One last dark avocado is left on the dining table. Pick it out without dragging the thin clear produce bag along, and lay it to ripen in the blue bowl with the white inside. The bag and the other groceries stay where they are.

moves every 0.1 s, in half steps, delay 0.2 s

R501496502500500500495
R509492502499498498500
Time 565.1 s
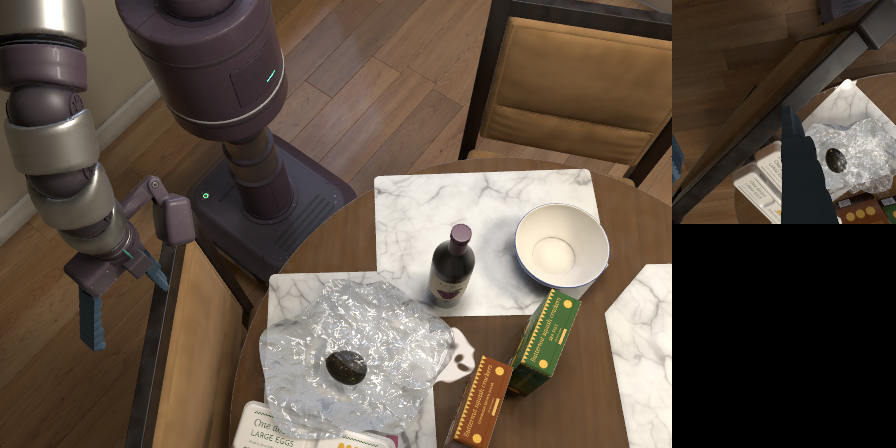C566 R404736329500600501563500578116e404620375

R522488498497498497483
R546484493494496493500
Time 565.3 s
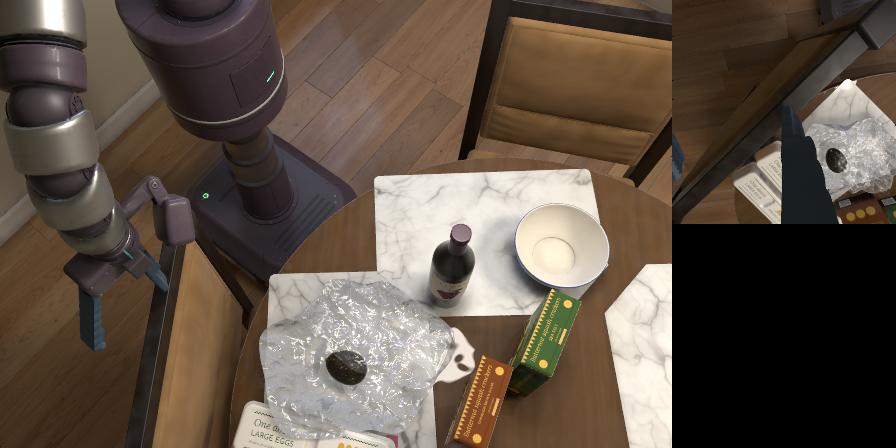C566 R405736329501600501563499578111e404620375

R569478487492492488483
R586480480491488484500
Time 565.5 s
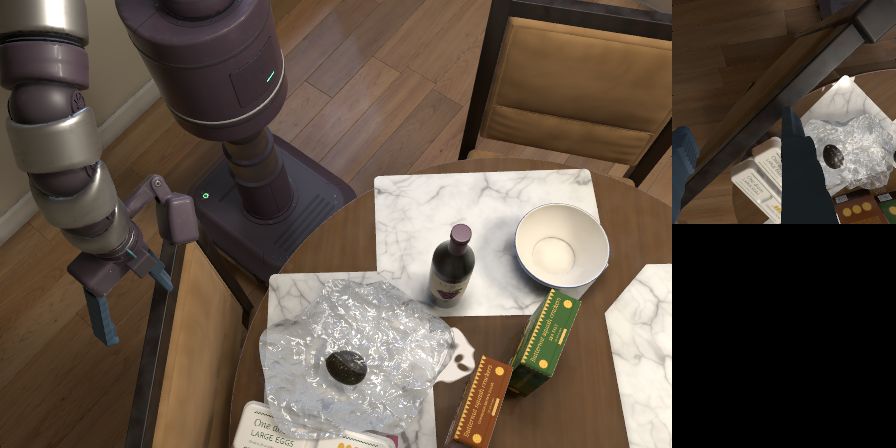C566 R410735328503600499562499579098e406619376

R595490477491488482482
R597508477491488482500
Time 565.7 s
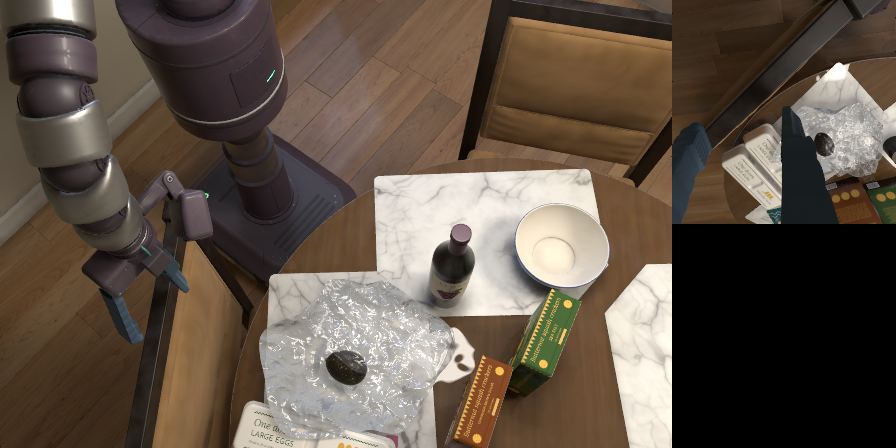C566 R416733326507600497559499581084e407618377

R595524475489490482481
R587544475489490482500
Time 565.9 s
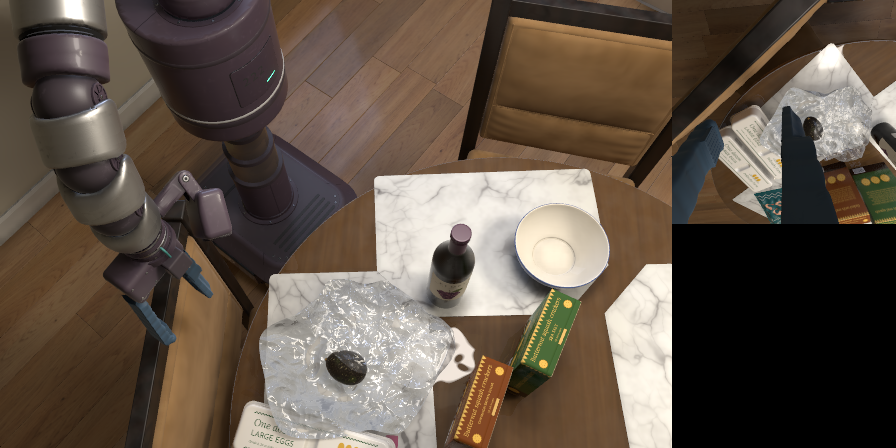C566 R430733323515599493554498584070e411620375

R583558477488488480482
R573568477488488480500
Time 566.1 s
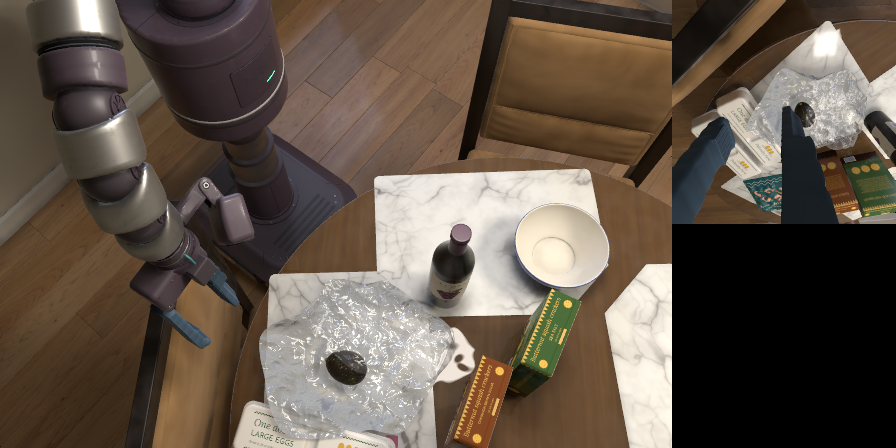C566 R437736320519598491552497586055e412622375

R567576481488488480490
R562578478486490481500
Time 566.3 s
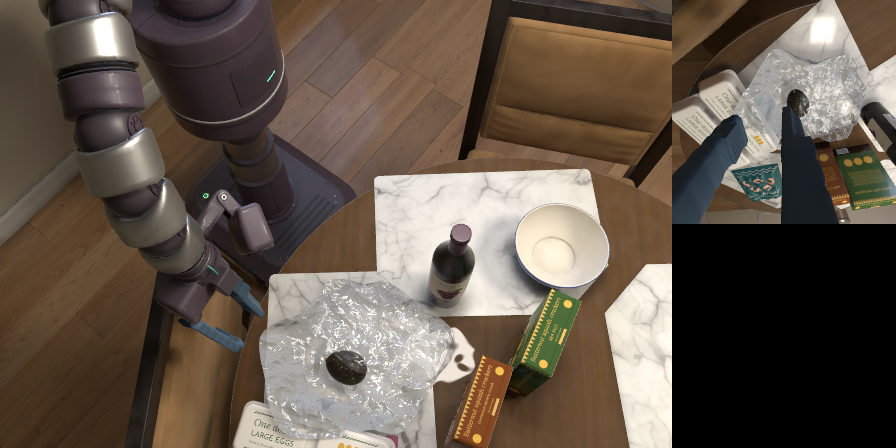C566 R446743317526596489547497588042e414628372

R559580479486490481500
R551582481487490483500
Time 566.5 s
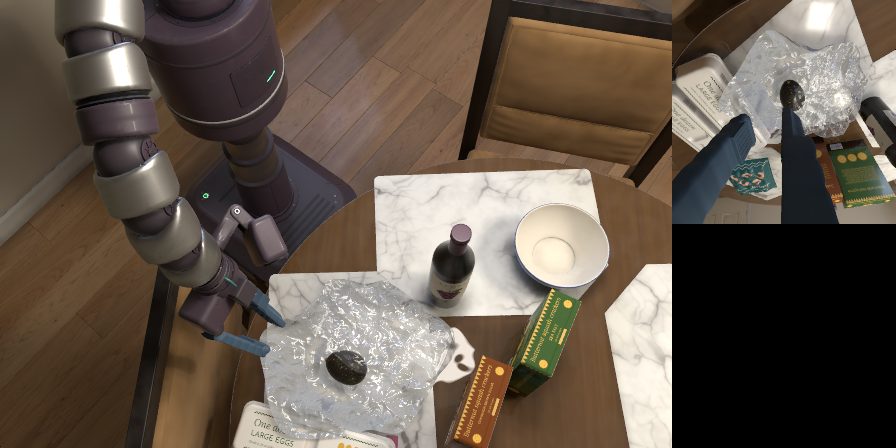C566 R455754314535593487542497591035e416641368

R543580484487490485500
R528566488490494486500
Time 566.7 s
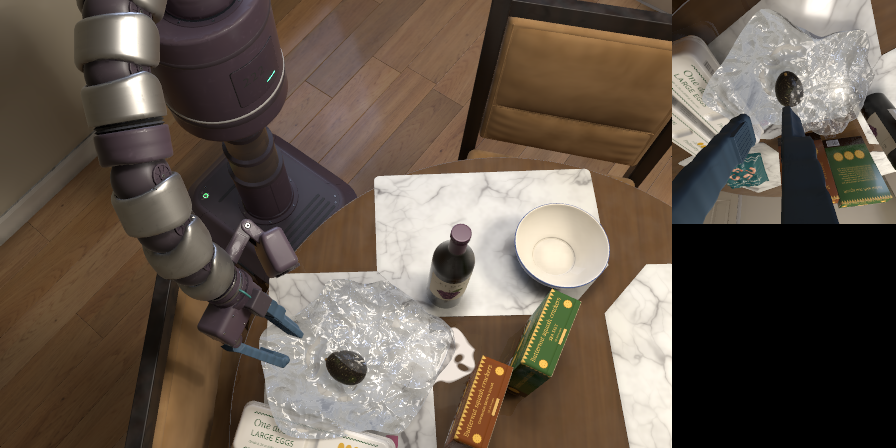C566 R461763312541590485538498593035e419651366

R515546494491496490500
R506522498
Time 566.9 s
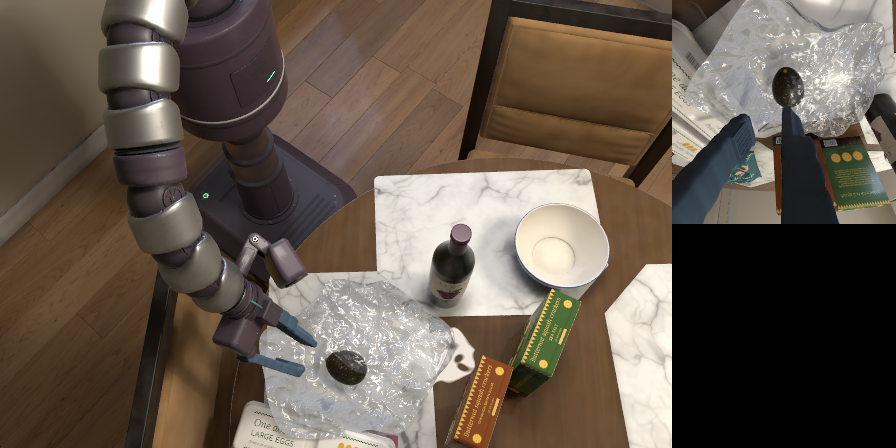C566 R464770311545588484535498594035e420656365

R502506501
hold
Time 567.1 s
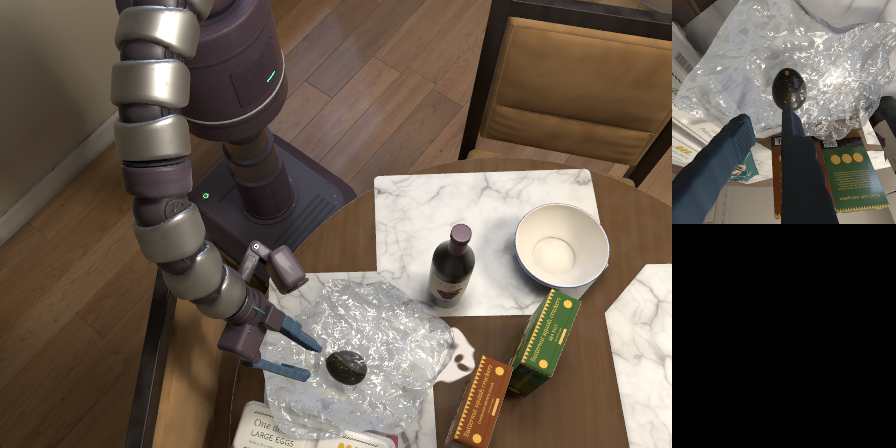C566 R465774310548586483534500594035e421663365

hold
hold
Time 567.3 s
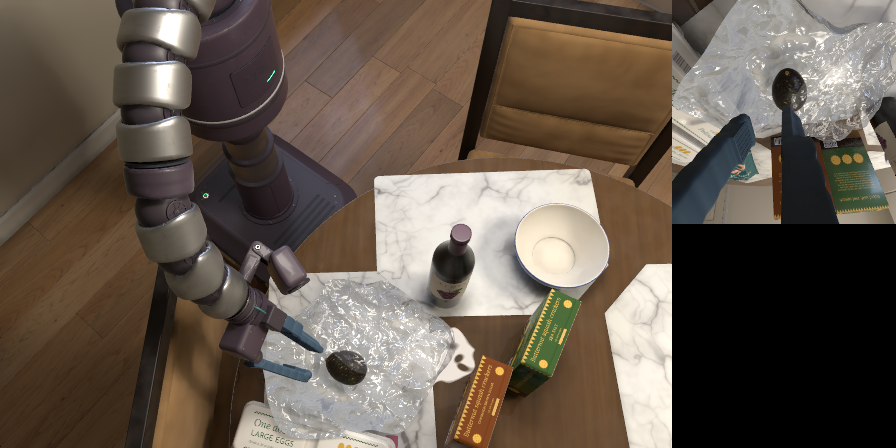C566 R465775310548586482534500594035e422664365

R499496502
hold
R499494504
hold
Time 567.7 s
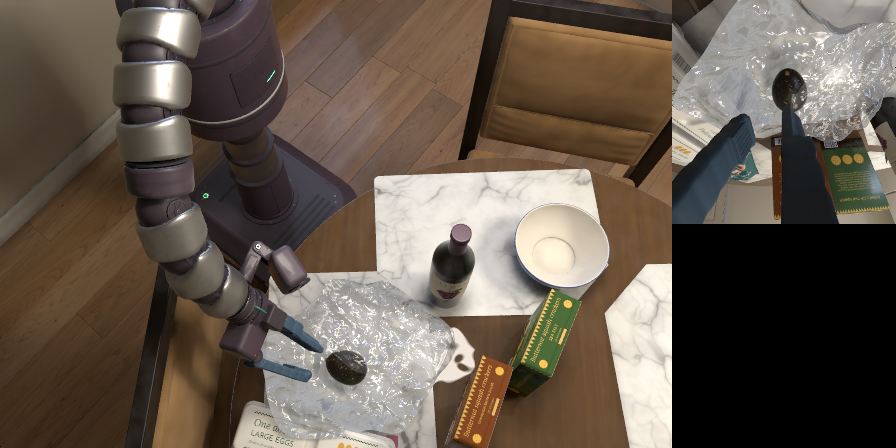C566 R465775310548586482534500594035e422664365

R499494504
hold
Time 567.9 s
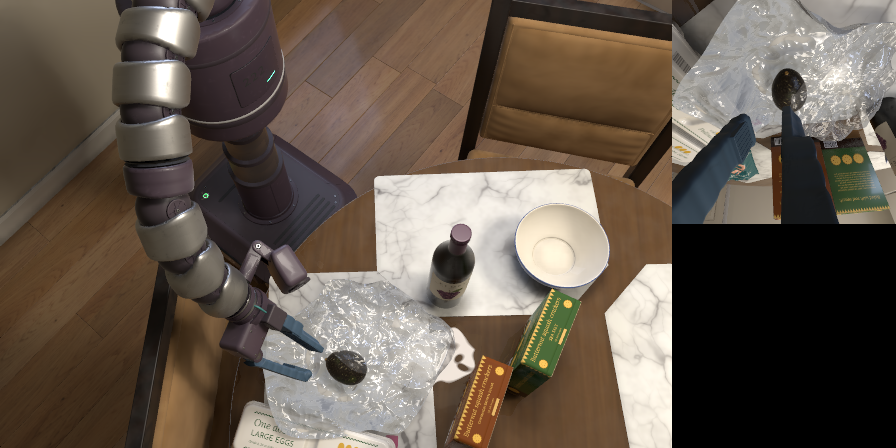C566 R465775310548586482534500594035e421664365

hold
R499510502
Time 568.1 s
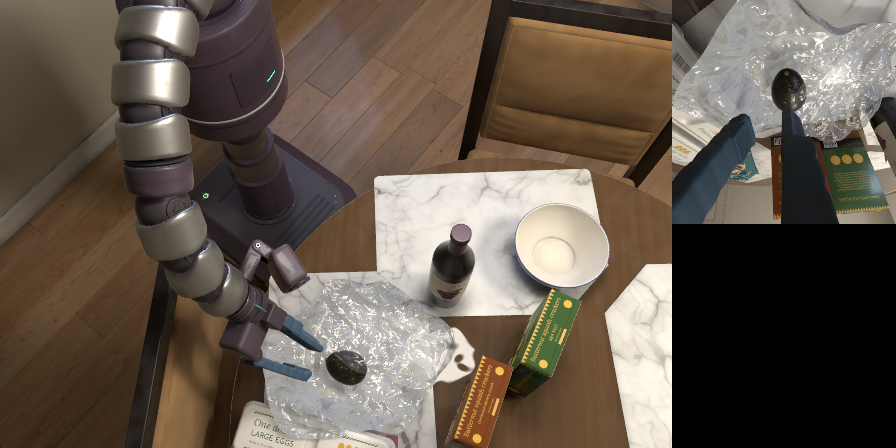C566 R465774310548586482534500594035e421664365

R496528501
R492552502
R493568504499500498503
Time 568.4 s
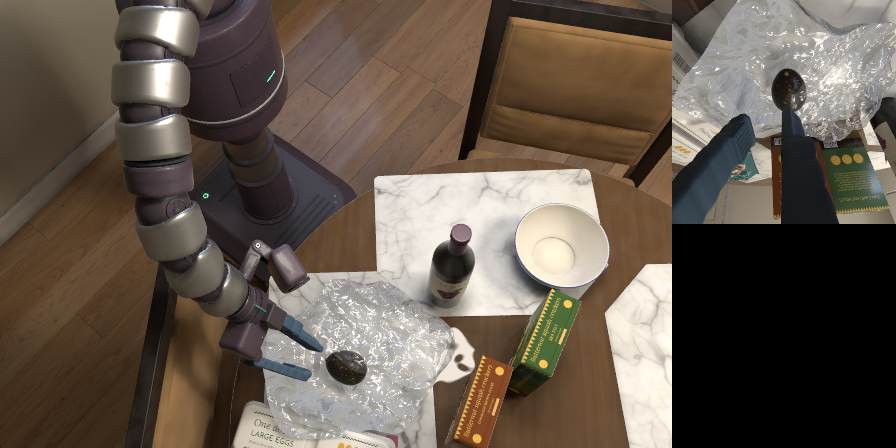C566 R465775310548586482534500594035e422664365

R496572507
R498568513500500500520
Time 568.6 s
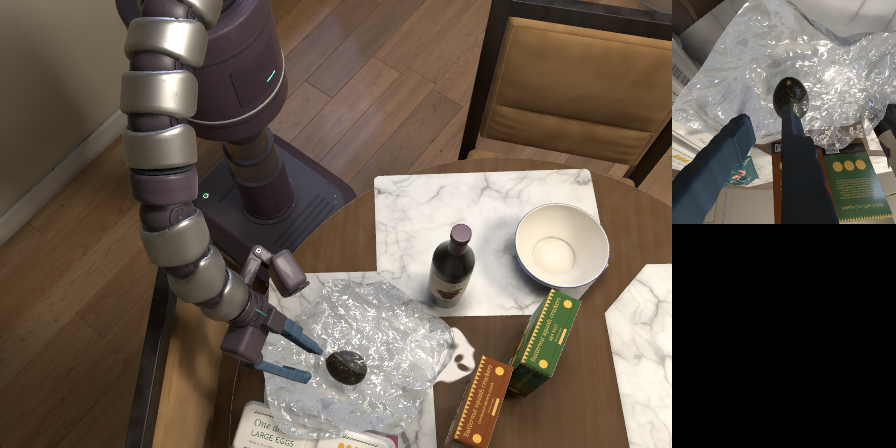C566 R464781310548586482534500594035e423670364

R508548523498500501500
R519528532498500499527
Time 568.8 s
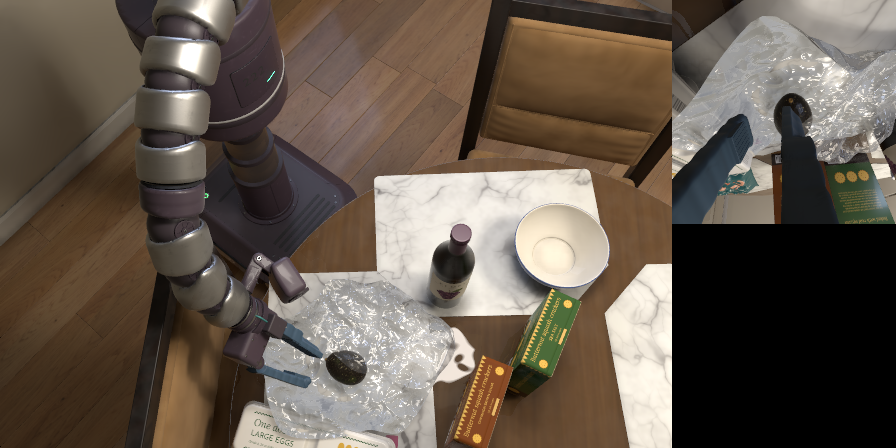C566 R464790311549585483534499594038e425677364

R530514539497500497500
R536510538499500496514e502498506
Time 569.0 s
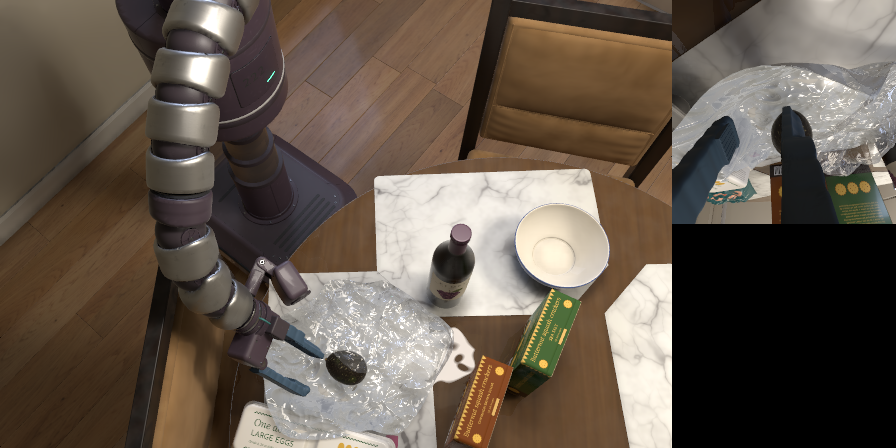C566 R464796313549585483534499594056e426682364

R539506520499500496500e510502499
R541506507499500496500
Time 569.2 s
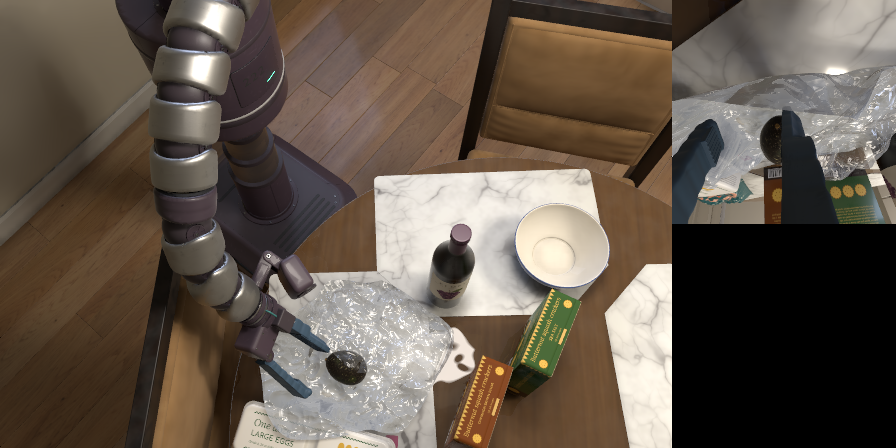C566 R467798317550585482534500594075e427683366

R545506496499500496500
R545504489499500496500
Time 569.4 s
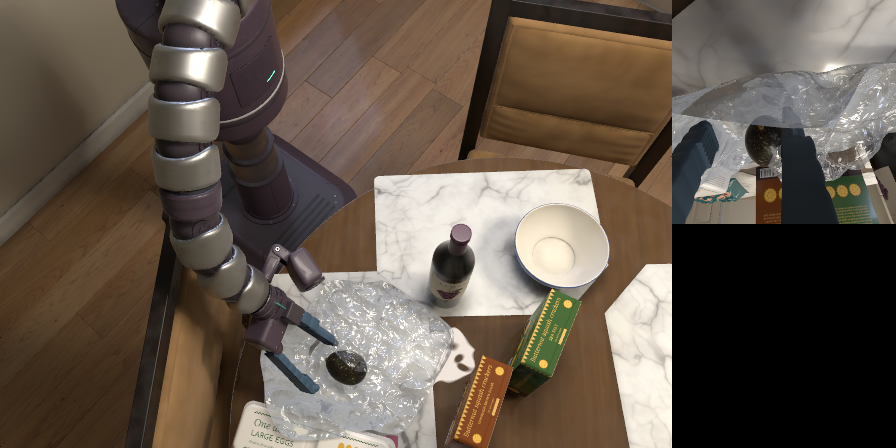C566 R473800319552584482534500594080e430684366

R546504487498500494500
R544504487496500495500
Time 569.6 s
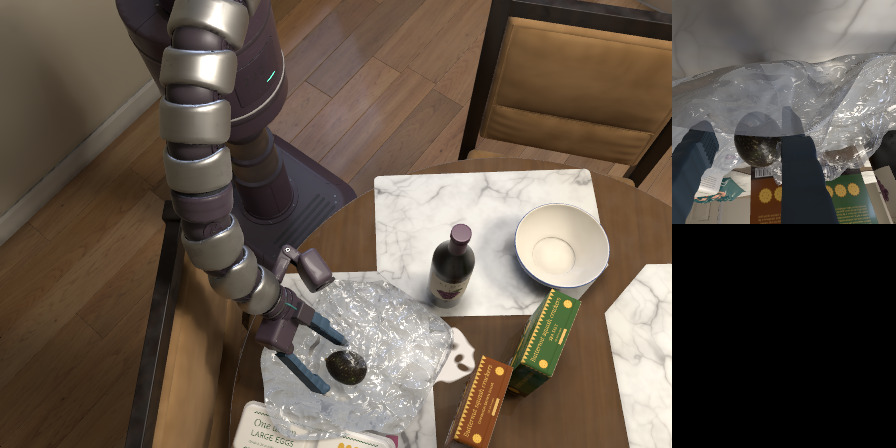C566 R476800318552583481534500594080e431685365

R535504490497500497500
R523500493
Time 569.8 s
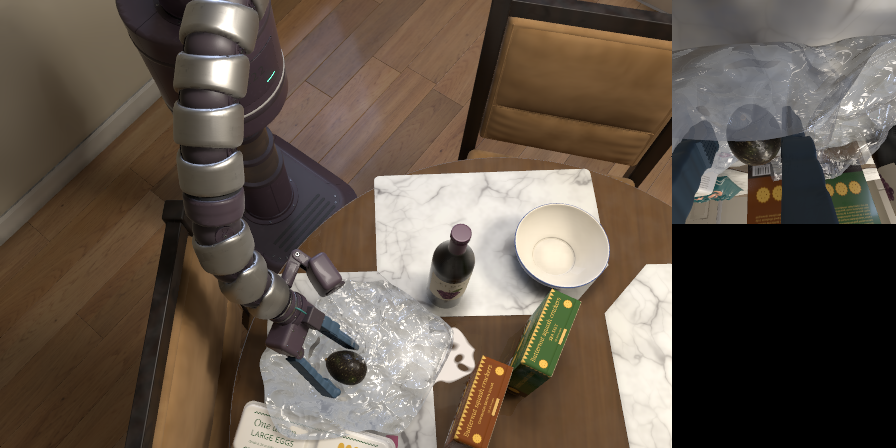C566 R481801317554582481534499594080e436687365

R512498497
hold
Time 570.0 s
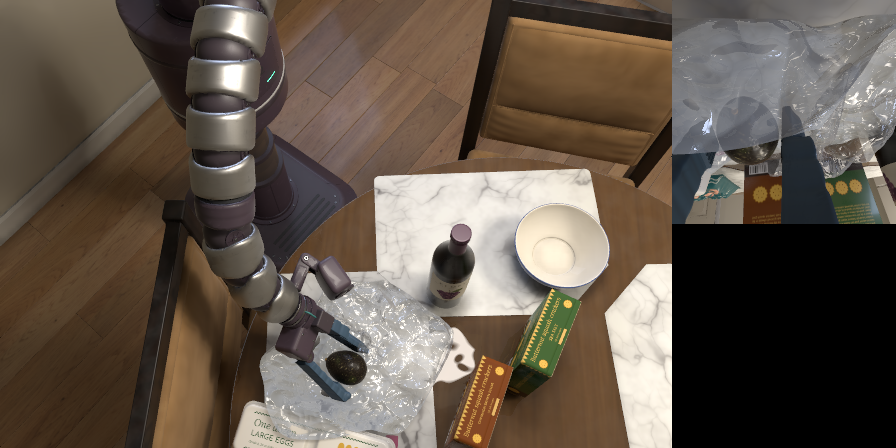C566 R485802315555581481533499594080e439689365

hold
R499496502499500498500
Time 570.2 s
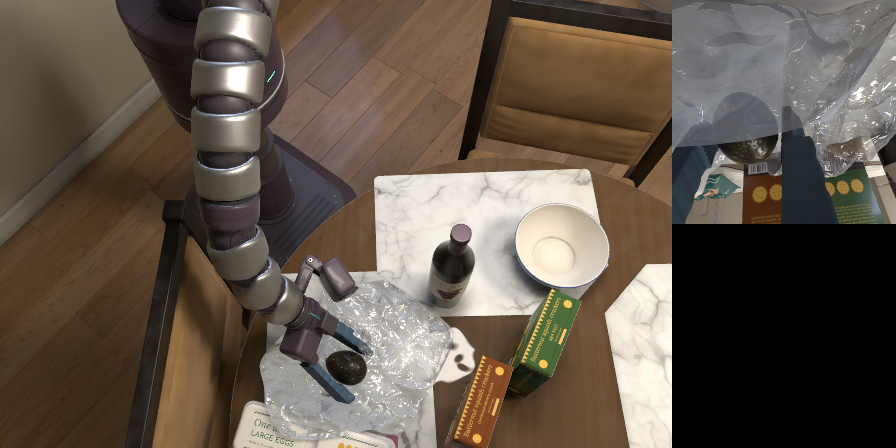C566 R487803315555581481534500594080e441690365

hold
R499496502
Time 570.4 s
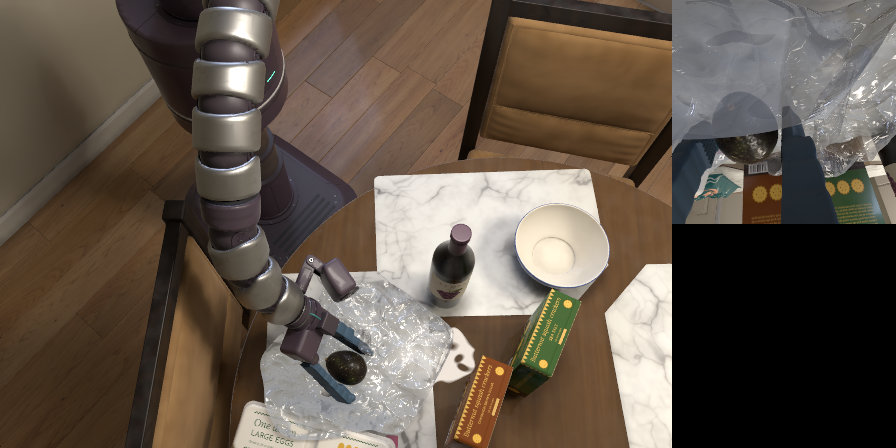C566 R487802315555581481534500594080e440690365

hold
hold
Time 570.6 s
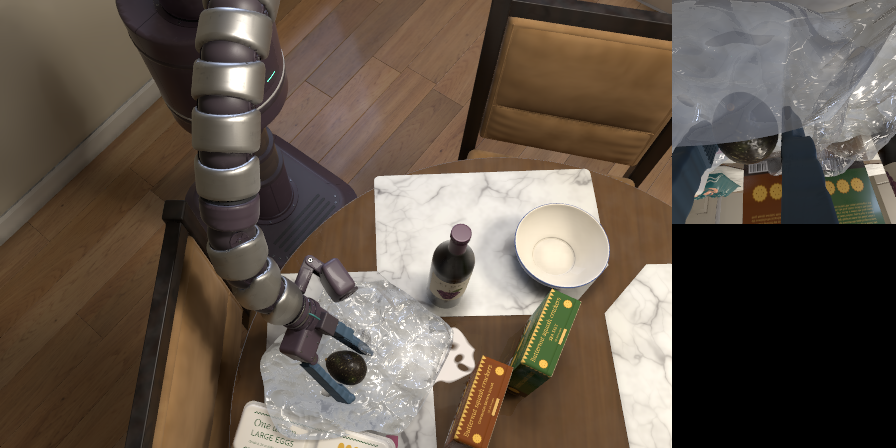C566 R487802315556581481534499594080e440691365

R497496497498500501487
R495496491500500500479
R496496493500500500500
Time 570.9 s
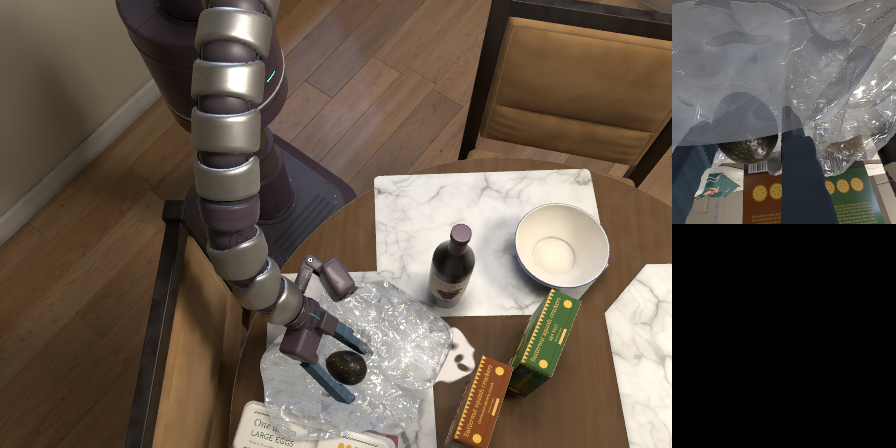C566 R487802315556581481534499594080e440690365

hold
R501496502500500500496
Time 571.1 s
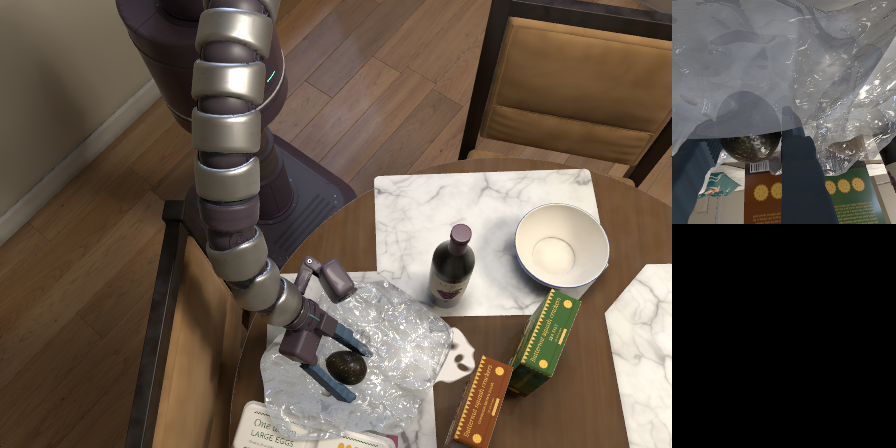C566 R486802313556581481534499594062e440691364

hold
hold
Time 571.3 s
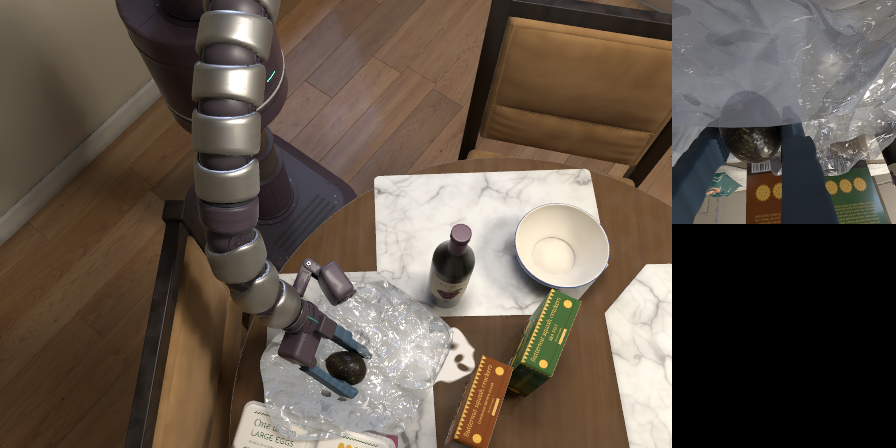C566 R486802313556581481534500594060e440691364

R499496502
R494492502
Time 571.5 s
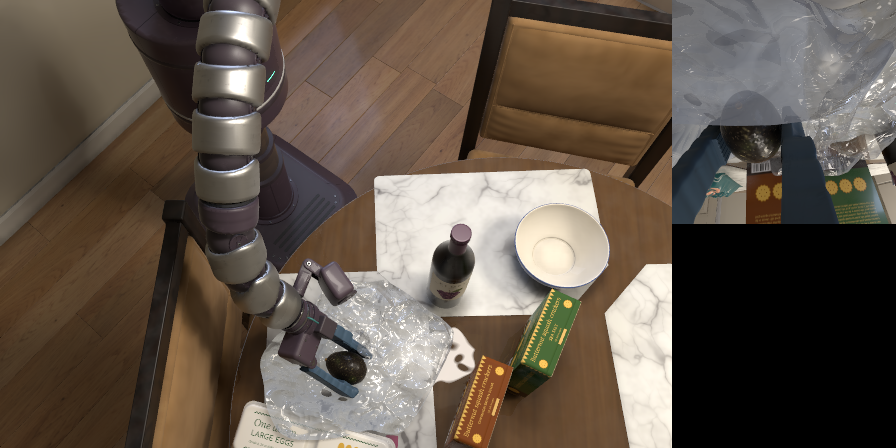C566 R486802313556581481534499594059e440691364

R487486499499500502500
R480476495
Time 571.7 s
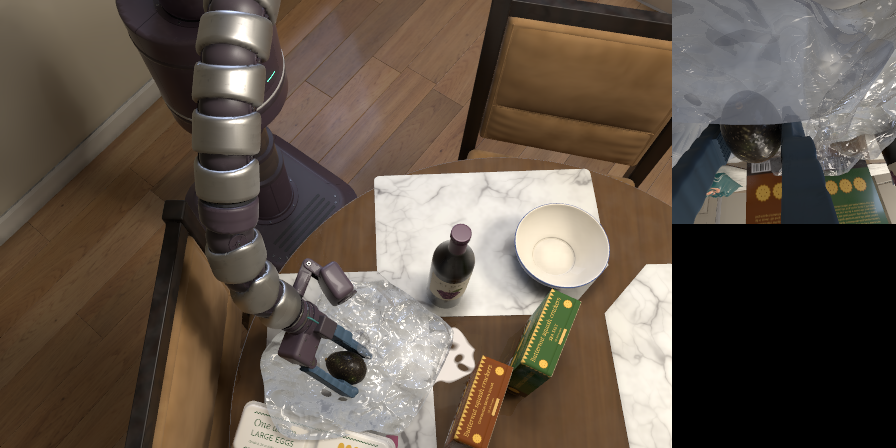C566 R486802313556581481533499594059e440691364

R473468493501500504500
R469458492501502504500
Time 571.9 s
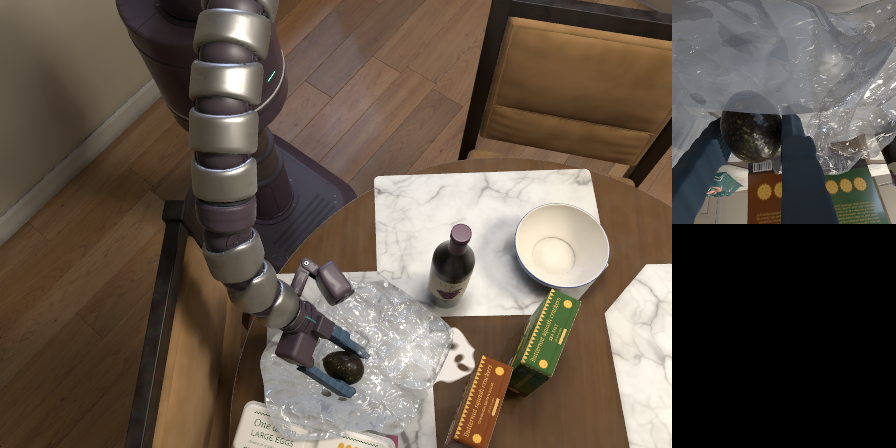C566 R484800313555581481533500594059e438689364

R471448494501502504500e471450492
R477438498501504502500e468442490
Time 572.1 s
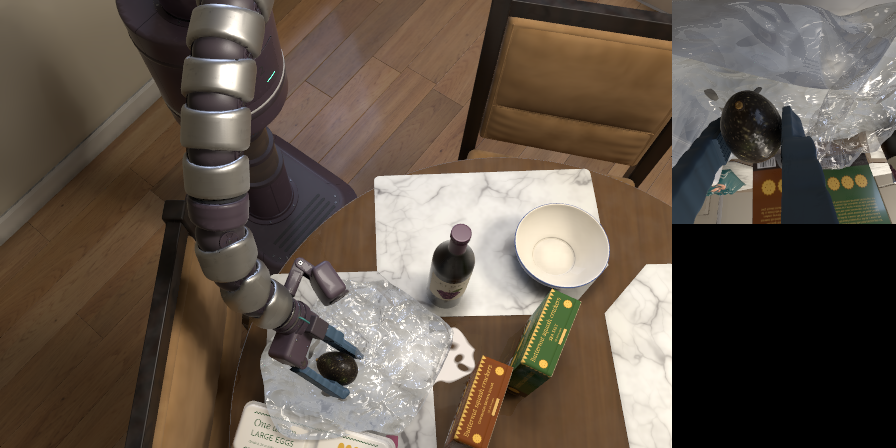C566 R481798312554582481534500594059e437687364

R484426496500504500500
R491422498500504500500
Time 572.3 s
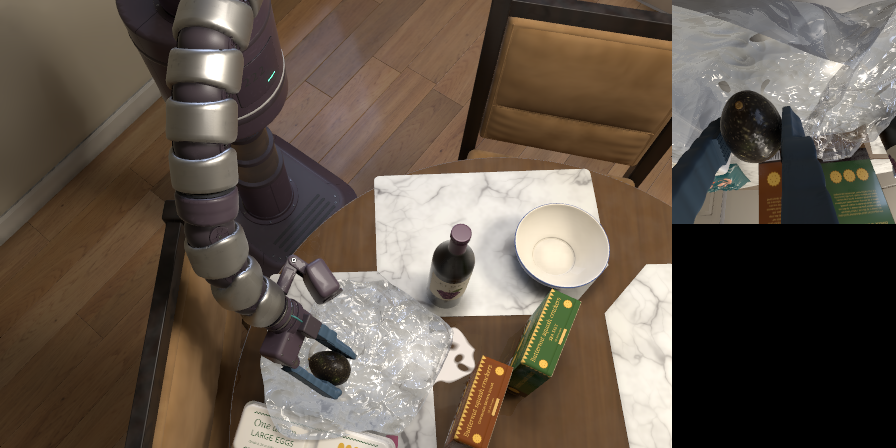C566 R478790311552583480536500593059e431678363

R494424500500504500500
R494442502502504499500
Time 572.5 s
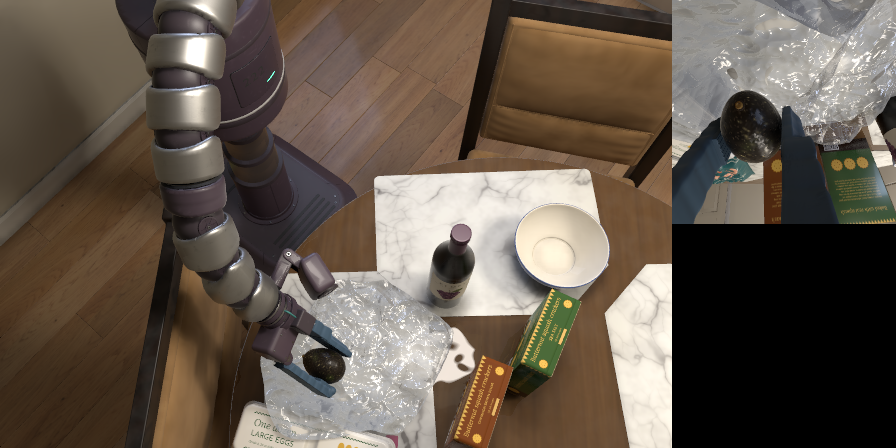C566 R477782310552583479537500593059e428670364

R496458501
R499482504
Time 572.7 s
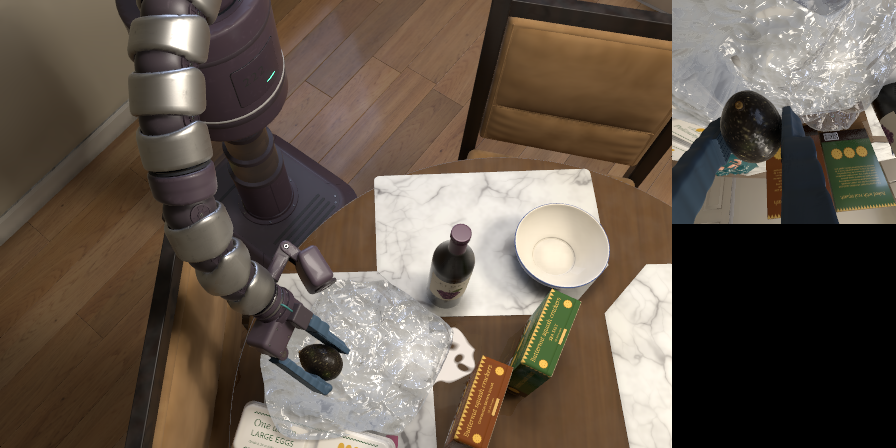C566 R477777310552582477539501592059e427667364

R501490504500500500500
hold
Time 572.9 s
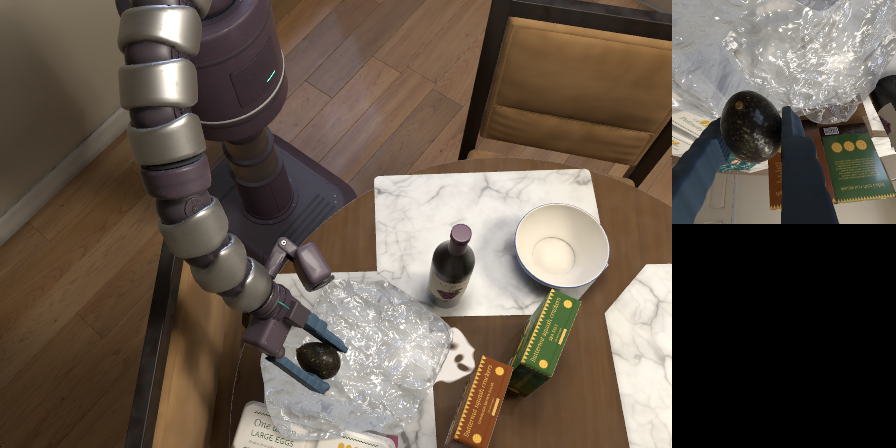C566 R476774310552583478539500592059e425663364

hold
hold
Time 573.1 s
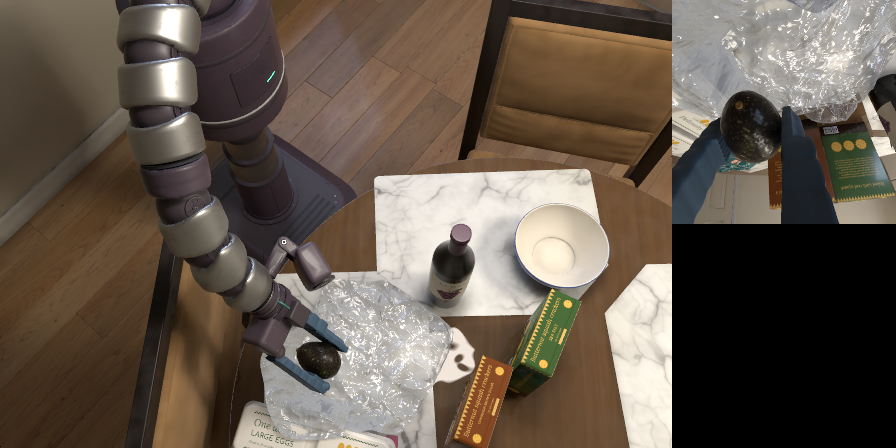C566 R476774310552583478540500592059e425663365

R508496514
R518494532
R530492554498500499500
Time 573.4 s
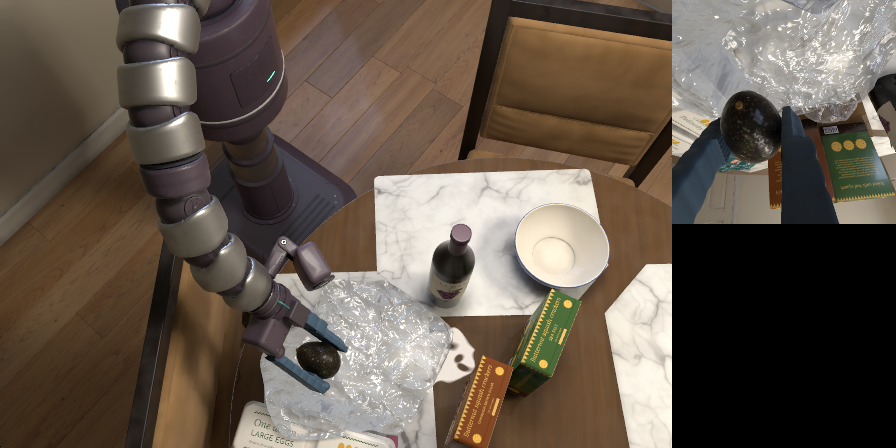C566 R476774310552583478540500592059e425663364

R539490570498502499500
R548494588
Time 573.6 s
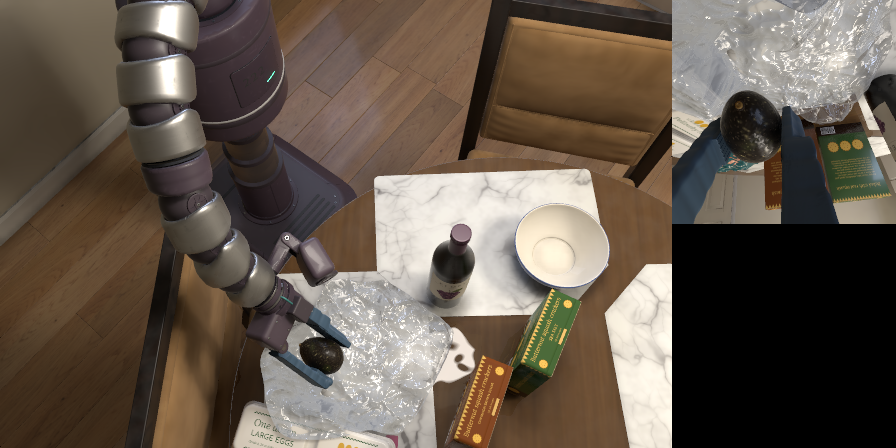C566 R478774313552583478539499592059e425662366

R551492592501500498500
R550494594501502498500
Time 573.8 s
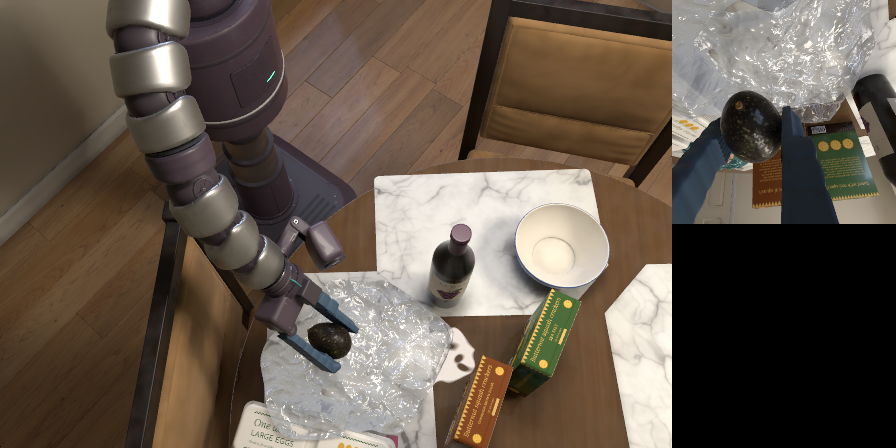C566 R484773323552582476540501591059e423659371

R550492596
R550494596
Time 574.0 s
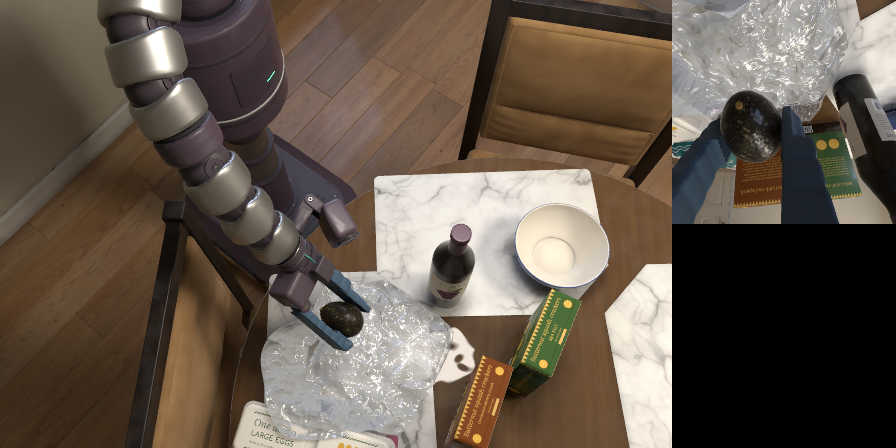C566 R489773333553581476541500591059e422659376

R550498596502500499500
R553496593
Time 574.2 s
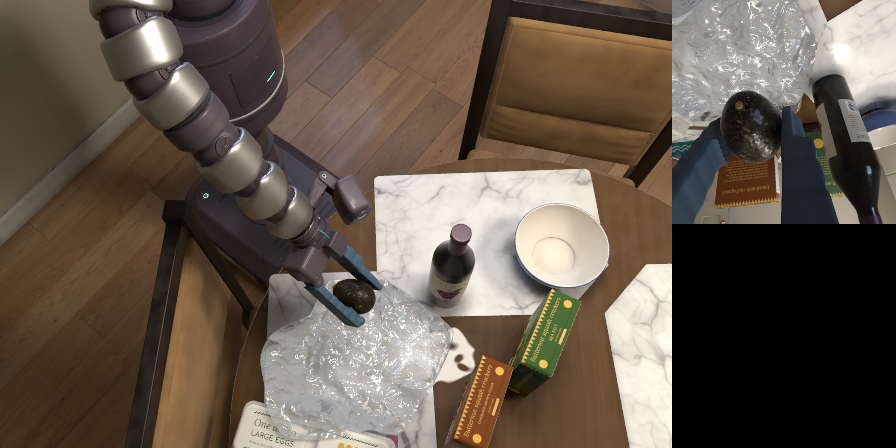C566 R493772340553581475542501591059e422659377

R557494590501500498500
R561494589501500498500
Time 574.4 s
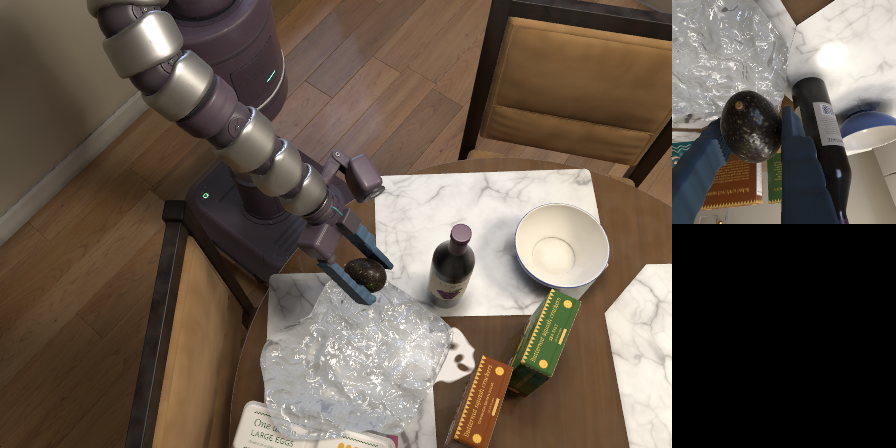C566 R499772350553581475542501591059e423661381

R563494584
R570492580499500498500
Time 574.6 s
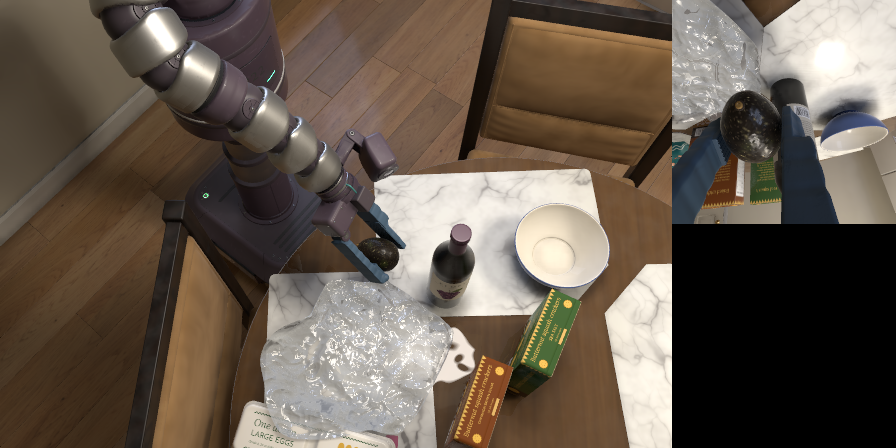C566 R507772362553581474543501590059e426664386

R576492570
R588490562501500498500
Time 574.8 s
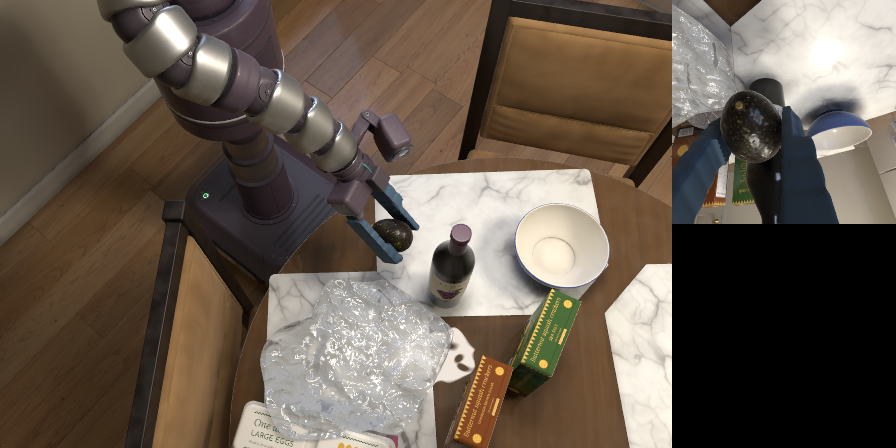C566 R514771371553580474543500590059e433665388

R593488549
R599488534499502496500
